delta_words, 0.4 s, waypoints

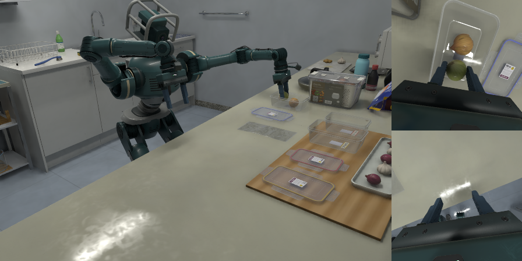R -83 395 1153, 19 95 -23, -76 0 -65, 70. L 442 513 1568, 16 98 -14, -61 -1 -79, 45. Base. Camera 569, -1 41 91, 100 4 0

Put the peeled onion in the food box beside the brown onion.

R right 0 L down 21 away 1 tipaway 0 close 4 B500500500
